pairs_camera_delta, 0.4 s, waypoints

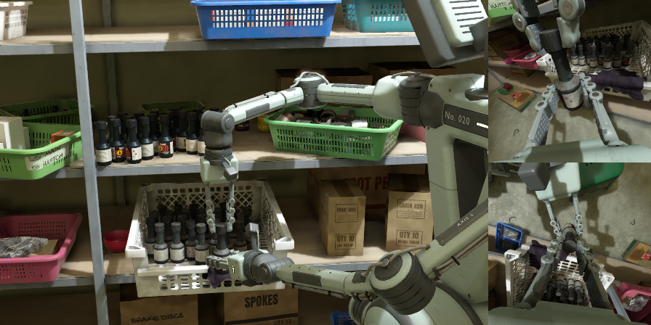R -56 144 1476, 2 96 27, -99 6 -15, 27. L -61 232 1512, -53 2 85, 83 -17 53, 37. Camera 808, -2 -96 -27

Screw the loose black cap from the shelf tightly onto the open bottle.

R: position x=+0 y=-1 z=+1 rotation rx=+0.6 ry=+24.3 rz=+6.9 grip=-7 | L: position x=+0 y=+0 z=+0 rotation rx=+0.4 ry=+0.0 rz=+0.1 grip=-2
